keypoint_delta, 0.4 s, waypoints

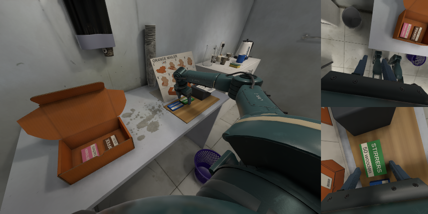R 164 410 619, 27 94 20, 60 0 -80, 82. L -348 155 -31, -10 99 14, 81 0 58, 40. Base. Head -35 37. Camera 437, 0 61 79, 100 0 0

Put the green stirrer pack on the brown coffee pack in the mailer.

R500501499503500496497500505 L500500500 B500500500
